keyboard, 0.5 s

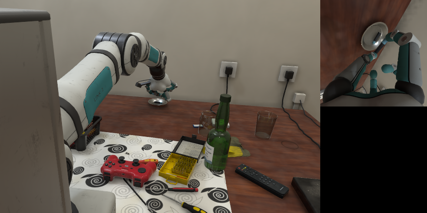R 27 397 1136, 13 81 57, 63 -52 59, 21, tips 0 2 145, 54 -18 147, 16 22 108, -16 22 108, -26 -8 108. Camera 466, 2 38 93, 100 -5 0

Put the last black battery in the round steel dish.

> d6 f31 w14 k1 x1
